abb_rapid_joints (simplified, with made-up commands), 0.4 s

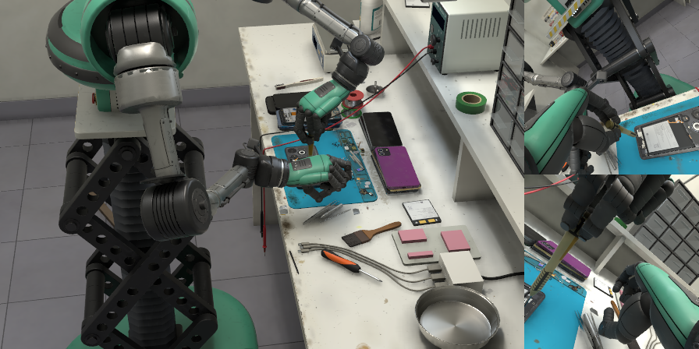R joints 8 40 -67 108 119 61 -79, 399 -94 817, 62 1 -79, 79 2 62, 16, tips 17 25 106, 17 68 107, 6 44 74, -10 41 66, -21 39 60. L joints 67 19 -86 77 107 -92 -110, 358 9 891, -5 -4 -100, 96 26 -6, 5, tips 15 -38 124, 23 -57 125, 6 -58 124, -10 -43 56, -22 -42 51. Torso joints 342. Base. Camera 75 -1509 1888, 9 81 -58, 99 -12 -1
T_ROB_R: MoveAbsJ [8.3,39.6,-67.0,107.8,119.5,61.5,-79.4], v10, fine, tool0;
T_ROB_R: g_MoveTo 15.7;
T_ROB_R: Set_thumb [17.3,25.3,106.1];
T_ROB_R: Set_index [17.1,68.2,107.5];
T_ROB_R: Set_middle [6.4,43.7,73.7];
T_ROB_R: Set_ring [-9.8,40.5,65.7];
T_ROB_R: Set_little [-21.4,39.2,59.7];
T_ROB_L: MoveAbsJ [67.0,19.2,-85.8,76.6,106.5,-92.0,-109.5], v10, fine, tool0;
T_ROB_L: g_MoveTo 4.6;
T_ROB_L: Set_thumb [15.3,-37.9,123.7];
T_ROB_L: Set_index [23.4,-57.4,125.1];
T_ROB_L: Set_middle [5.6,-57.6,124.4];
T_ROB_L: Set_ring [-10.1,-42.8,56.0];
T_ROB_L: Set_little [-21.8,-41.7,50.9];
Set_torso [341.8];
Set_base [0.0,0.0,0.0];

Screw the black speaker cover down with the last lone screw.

T_ROB_R: Set_thumb [17.4,24.8,106.7];
T_ROB_R: Set_index [17.3,68.3,107.9];
T_ROB_R: Set_middle [6.4,43.7,73.8];
T_ROB_R: Set_ring [-9.8,40.6,65.9];
T_ROB_R: Set_little [-21.3,39.4,59.5];
T_ROB_L: MoveAbsJ [67.1,19.3,-85.6,77.1,106.5,-92.1,-108.9], v10, fine, tool0;
T_ROB_L: g_MoveTo 0.0;
T_ROB_L: Set_thumb [14.9,-47.9,120.3];
T_ROB_L: Set_index [22.4,-52.1,123.0];
T_ROB_L: Set_middle [5.6,-51.8,122.1];
T_ROB_L: Set_ring [-10.6,-42.3,56.5];
T_ROB_L: Set_little [-21.2,-41.0,51.2];
Set_base [-0.1,0.0,0.0];
